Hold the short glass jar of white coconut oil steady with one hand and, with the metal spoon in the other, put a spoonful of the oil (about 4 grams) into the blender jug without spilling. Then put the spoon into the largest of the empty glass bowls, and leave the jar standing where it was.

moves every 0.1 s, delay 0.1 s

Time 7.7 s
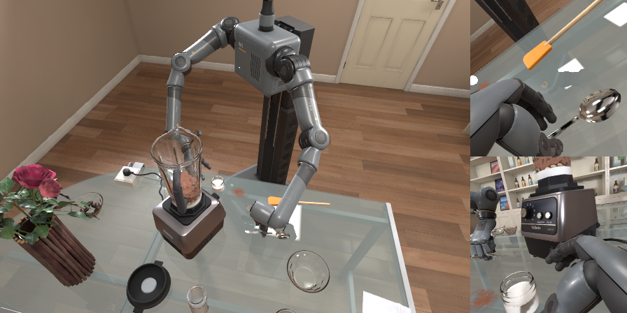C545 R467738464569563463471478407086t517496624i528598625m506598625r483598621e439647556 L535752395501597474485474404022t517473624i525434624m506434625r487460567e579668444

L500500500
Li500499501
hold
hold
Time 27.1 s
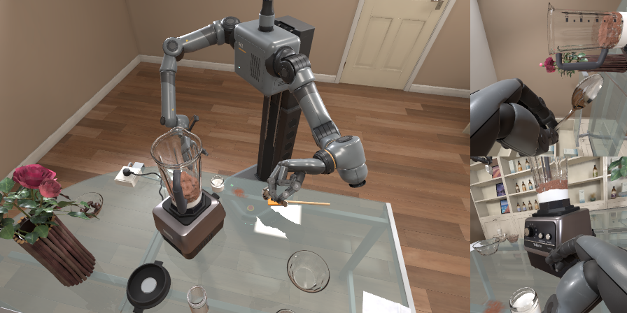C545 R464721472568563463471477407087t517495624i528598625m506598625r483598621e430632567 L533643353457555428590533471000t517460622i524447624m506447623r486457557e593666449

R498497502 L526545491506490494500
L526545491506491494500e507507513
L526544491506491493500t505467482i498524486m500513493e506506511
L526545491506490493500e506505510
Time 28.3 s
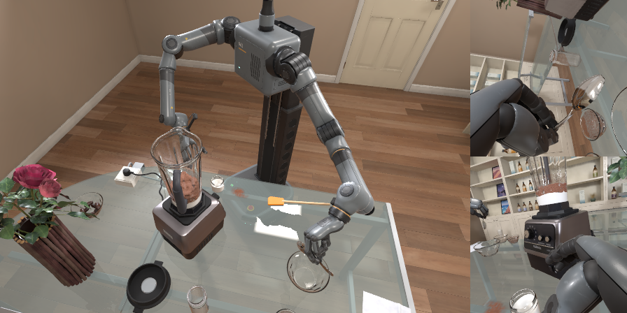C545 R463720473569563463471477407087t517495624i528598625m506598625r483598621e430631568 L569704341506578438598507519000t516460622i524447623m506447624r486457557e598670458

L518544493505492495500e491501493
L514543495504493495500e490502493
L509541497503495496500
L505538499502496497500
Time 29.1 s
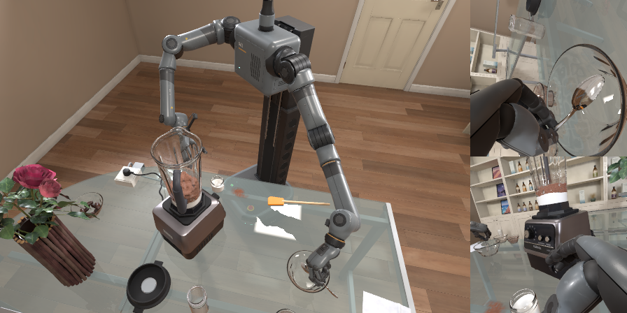C545 R463720473569563463471477407087t517495624i528598625m506598625r483598621e430631568 L577736338521582446595496531000t516460622i524447623m506447624r486457557e588672452

L500507501
hold
L500500500
hold
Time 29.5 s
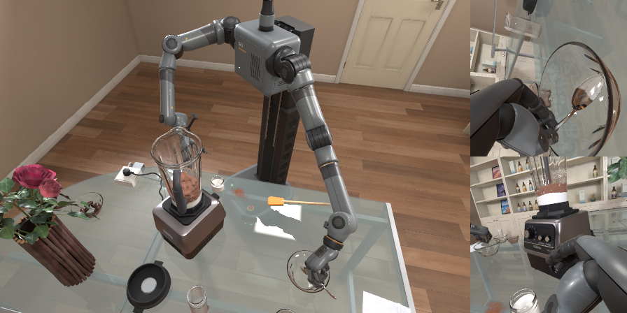C545 R463720473569563463471477407087t517495624i528598625m506598625r483598621e430631568 L577738339521582446595496531000t516460622i524447623m506447624r486457557e587672452

hold
hold
hold
L500500500
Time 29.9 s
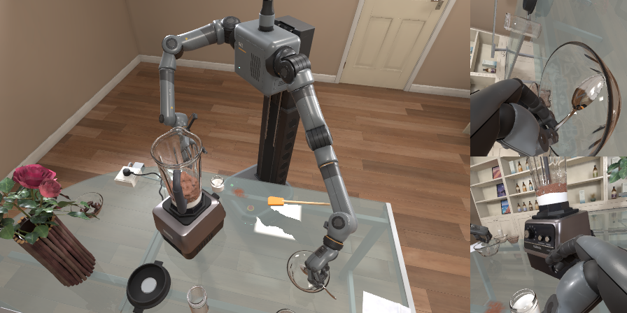C545 R463720473569563463471477407087t517495624i528598625m506598625r483598621e430631568 L577738338521582446595496531000t516460622i524447623m506447624r486457557e587672452

Lt505472486i498520489m500511494
Lt502487495i499509496m500505498
Lt500501500i500499500m500499500
hold
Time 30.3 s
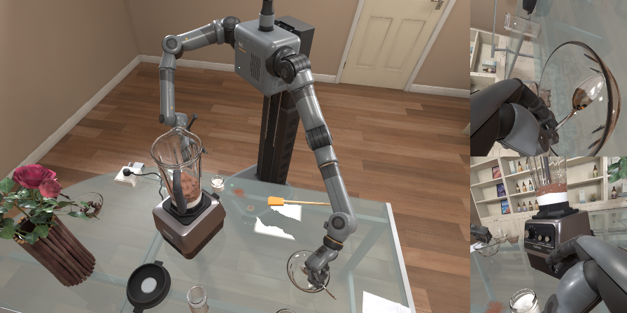C545 R463720473569563463471477407087t517495624i528598625m506598625r483598621e430631568 L577738338521581446595496531000t517461623i524447624m506446624r486457557e587672452

Lt500501500i500498500m500498500
Lt500501500i500498500m500498500
Lt500504500i500496500m500495500
Lt500511500i501488500m500490500r500502504
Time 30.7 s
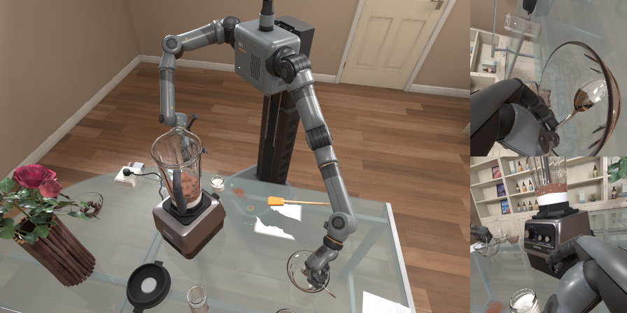C545 R463720473569563463471477407087t517495624i528598625m506598625r483598621e430631568 L577738338521582446595496531004t517464623i524443624m506443624r486457557e587672452

Lt500513500i501486500m500487500r500503507
Lt500510501m500490501
Lt500507501i500495501r500501505
Lt500505501r500500504
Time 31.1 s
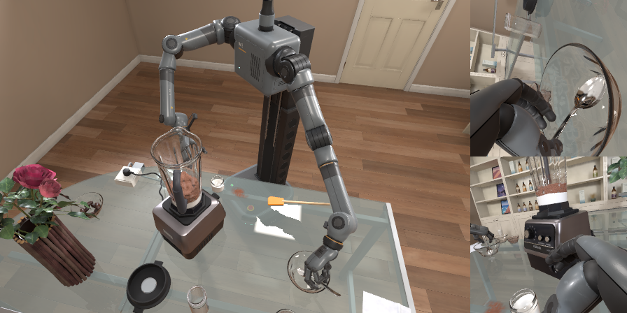C545 R463720473569562463471477407087t517495624i528598625m506598625r483598621e430631568 L577738338521581446595496531028t517475623i526430624m506431625r487460564e587672452

Lt500504500
Lt500504501
hold
L500498501
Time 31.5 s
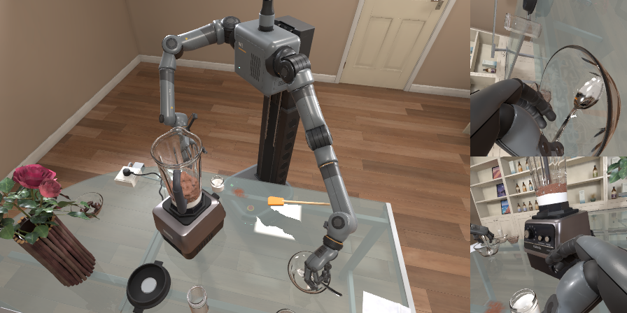C545 R463720473569563463471477407087t517495624i528598625m506598625r483598621e430631568 L577738338521581446595496531031t517477624i526430625m506430625r487460567e587672452

L500496502t500502500
L499491503t500500499
L498485506t500498500
L497477508t500498500
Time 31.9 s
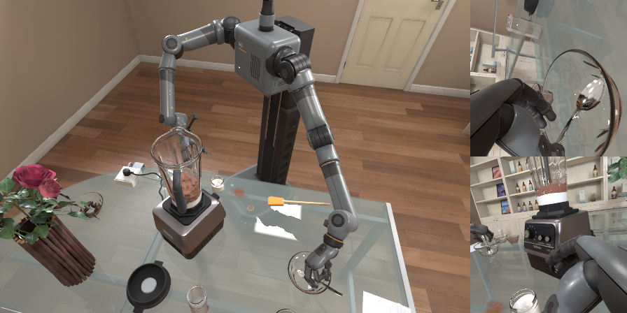C545 R463720472569563463471477407087t517495624i528598625m506598625r483598621e430631567 L576734340521581446595496532032t517478624i526430625m506430625r487460567e590673455

L496470511e518501514
L496464512e520499515
L496460513e522496513
L495460513e521493510
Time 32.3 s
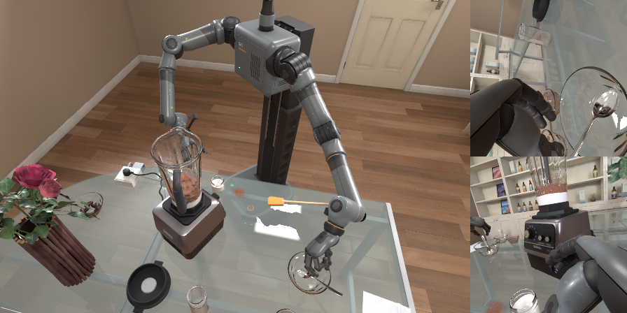C545 R463720473569562463471477407087t517495624i528598625m506598625r483598621e430631568 L575719345521581446595496532031t517477624i526430625m506430625r487460567e599672461

L495463512e517492508
L497473508e511494504
L498483505
L499492502
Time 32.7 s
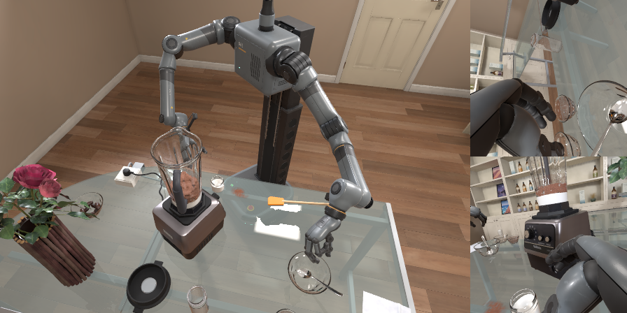C545 R463720473569562463471477407087t517495624i528598625m506598625r483598621e430631568 L573707349521582446595496532031t517477624i526430625m506430625r487460567e605670464

hold
L500500500
hold
hold
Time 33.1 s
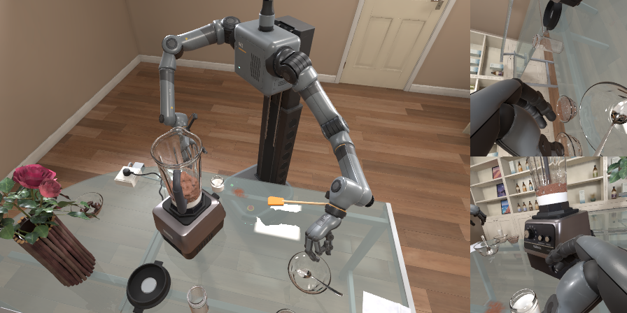C545 R463720473569563463471477407087t517495624i528598625m506598625r483598621e430631568 L573706349521582446595496532031t517477624i526430625m506430625r487460567e605670464

hold
hold
hold
hold
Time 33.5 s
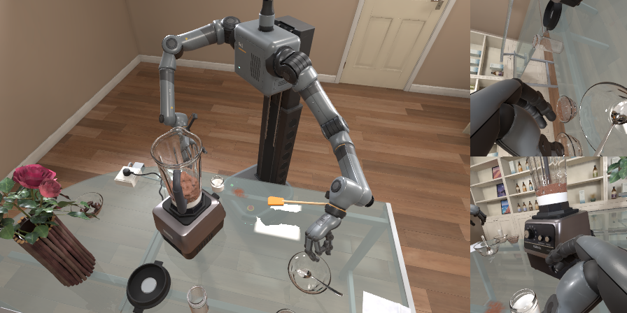C545 R463720473569563463471477407087t517495624i528598625m506598625r483598621e430631568 L573706349521582446595496531031t517477624i526430625m506430625r487460567e605670464

hold
hold
hold
hold
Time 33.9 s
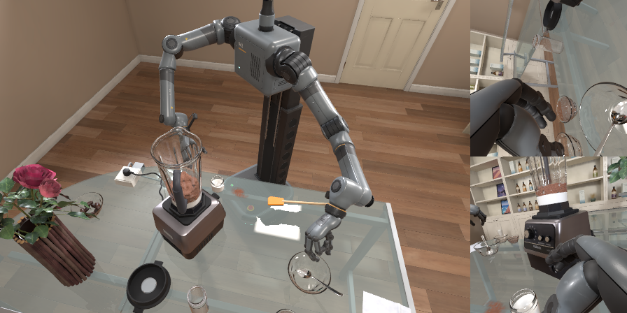C545 R463720473569563463471477407087t517495624i528598625m506598625r483598621e430631568 L573706349521582446595496531031t517477624i526430625m506430625r487460567e605670464

hold
hold
hold
hold
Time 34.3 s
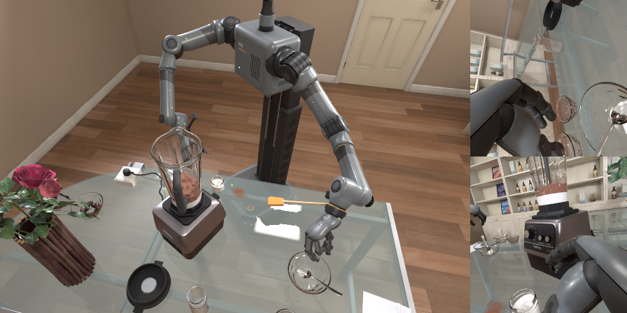C545 R463720473569563463471477407087t517495624i528598625m506598625r483598621e430631568 L573706349521582446595496531031t517477624i526430625m506430625r487460567e605670464

hold
hold
hold
hold
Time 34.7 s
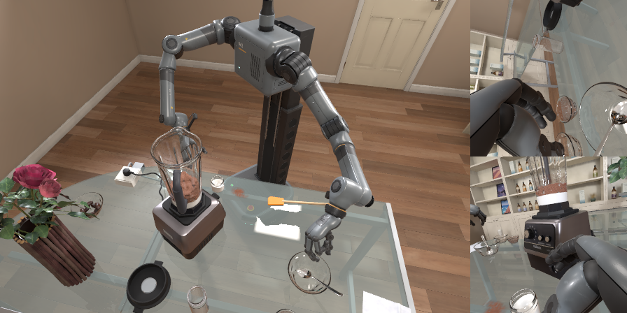C545 R463720473569563463471477407087t517495624i528598625m506598625r483598621e430631568 L573706349521582446595496531031t517477624i526430625m506430625r487460567e605670464

hold
hold
hold
hold
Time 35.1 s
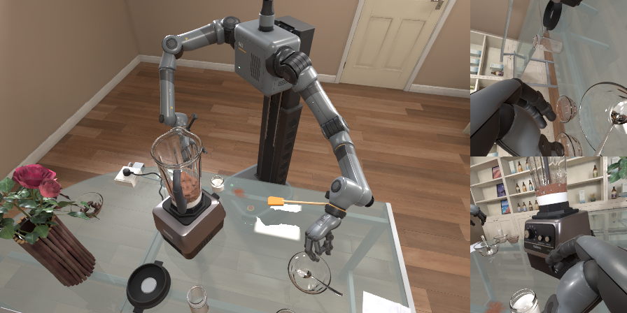C545 R463720473569563463471477407087t517495624i528598625m506598625r483598621e430631568 L573706349521582446595496531031t517477624i526430625m506430625r487460567e605670464

hold
hold
hold
hold
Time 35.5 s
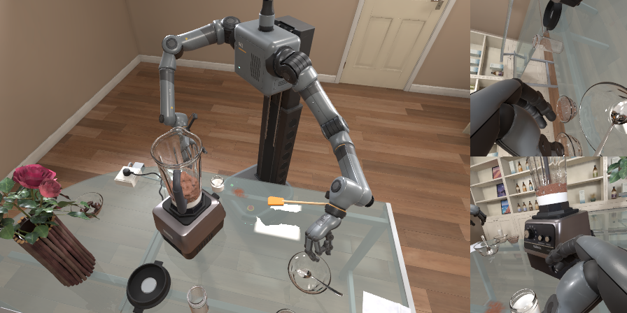C545 R463720473569563463471477407087t517495624i528598625m506598625r483598621e430631568 L573706349521582446595496531031t517477624i526430625m506430625r487460567e605670464

hold
hold
hold
hold
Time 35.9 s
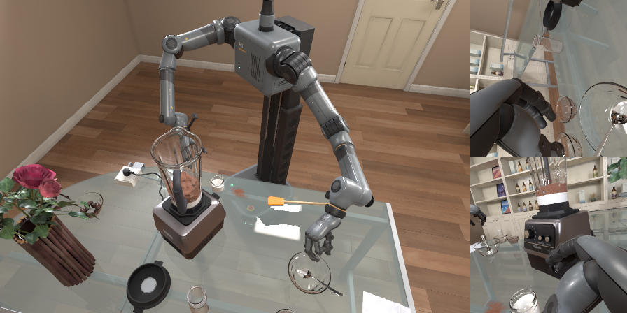C545 R463720473569563463471477407087t517495624i528598625m506598625r483598621e430631568 L573706349521582446595496531031t517477624i526430625m506430625r487460567e605670464

hold
hold
hold
hold
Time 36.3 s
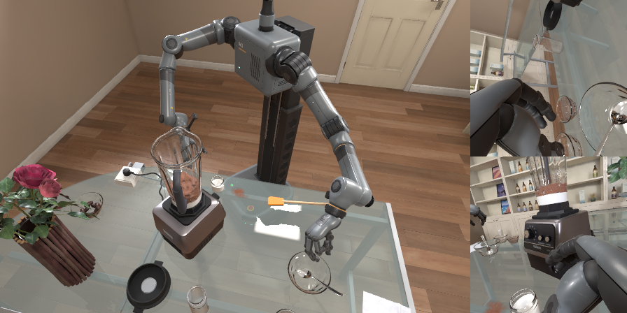C545 R463720473569563463471477407087t517495624i528598625m506598625r483598621e430631568 L573706349521582446595496531031t517477624i526430625m506430625r487460567e605670464

hold
hold
hold
hold
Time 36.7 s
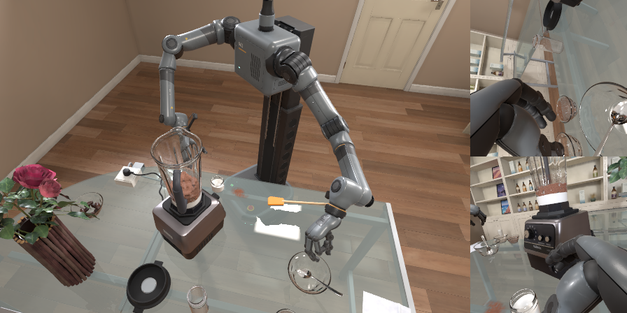C545 R463720473569563463471477407087t517495624i528598625m506598625r483598621e430631568 L573706349521582446595496531031t517477624i526430625m506430625r487460567e605670464

hold
hold
hold
hold
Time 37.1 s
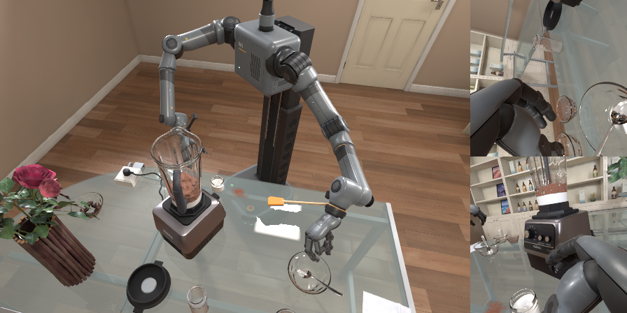C545 R463720473569563463471477407087t517495624i528598625m506598625r483598621e430631568 L573706349521582446595496531031t517477624i526430625m506430625r487460567e605670464

hold
hold
hold
hold
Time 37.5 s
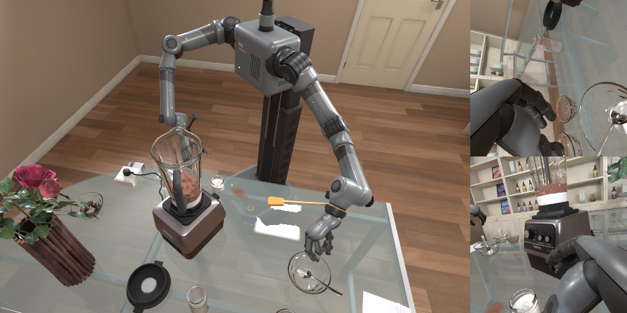C545 R463720473569563463471477407087t517495624i528598625m506598625r483598621e430631568 L573706349521582446595496531031t517477624i526430625m506430625r487460567e605670464

hold
hold
hold
hold
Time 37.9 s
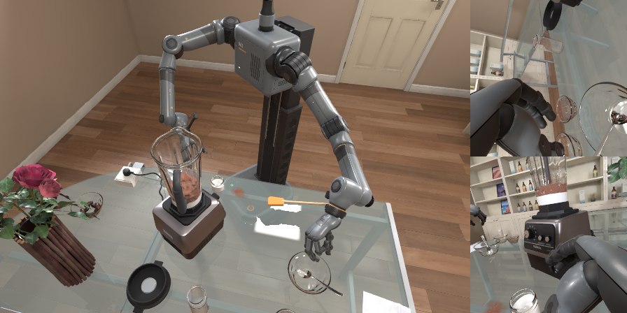C545 R463720473569563463471477407087t517495624i528598625m506598625r483598621e430631568 L573706349521582446595496531031t517477624i526430625m506430625r487460567e605670464

hold
hold
hold
hold
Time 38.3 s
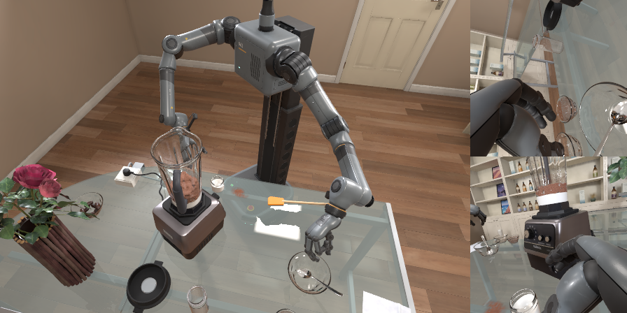C545 R463720473569563463471477407087t517495624i528598625m506598625r483598621e430631568 L573706349521582446595496531031t517477624i526430625m506430625r487460567e605670464

hold
hold
hold
hold
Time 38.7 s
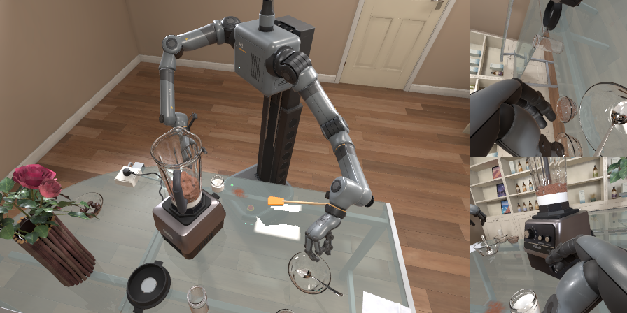C545 R463720473569563463471477407087t517495624i528598625m506598625r483598621e430631568 L573706349521582446595496531031t517477624i526430625m506430625r487460567e605670464

hold
hold
hold
hold
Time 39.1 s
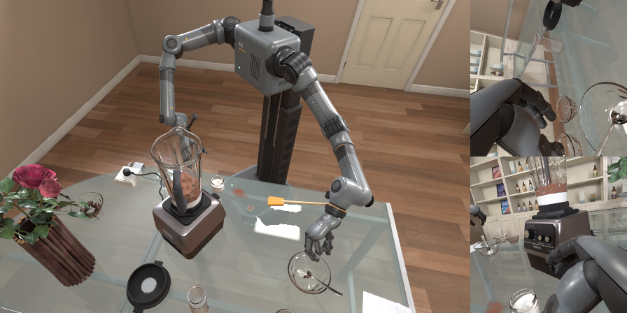C545 R463720473569563463471477407087t517495624i528598625m506598625r483598621e430631568 L573706349521582446595496531031t517477624i526430625m506430625r487460567e605670464

hold
hold
hold
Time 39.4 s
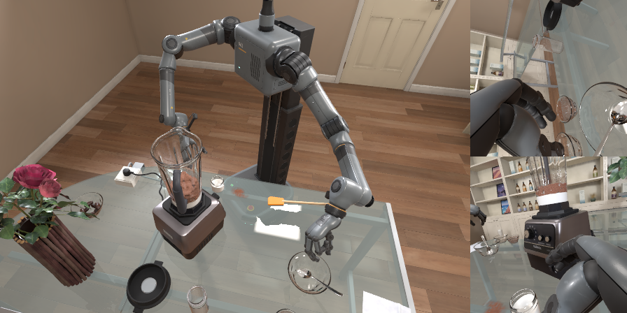C545 R463720473569563463471477407087t517495624i528598625m506598625r483598621e430631568 L573706349521582446595496531031t517477624i526430625m506430625r487460567e605670464

hold
hold
hold
hold
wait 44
done
